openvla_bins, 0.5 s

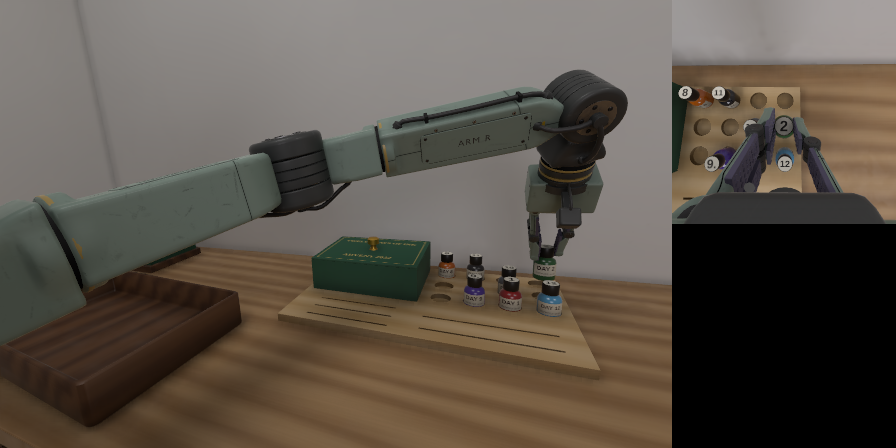R 358 35 556, 25 73 64, 92 4 -40, 22. Base. Camera 293, -6 -97 -23

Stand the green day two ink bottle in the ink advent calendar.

70 79 143 128 128 128 27 128 128 128
